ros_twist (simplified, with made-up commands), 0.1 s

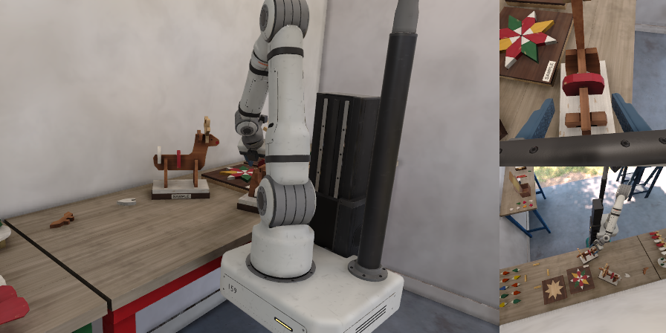R -239 -371 161, -62 -25 -74, -39 92 2, 78. Base. Camera 674 514 490, -67 -70 -26, -73 68 5

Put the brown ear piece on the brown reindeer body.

twist: {linear: {x: 0.141, y: -0.031, z: 0.058}, angular: {x: 0.36, y: 0.12, z: 0.34}}
gripper: {position: 0.081}
cmd_vel: {linear: {x: 0.000, y: 0.000}, angular: {z: 0.00}}
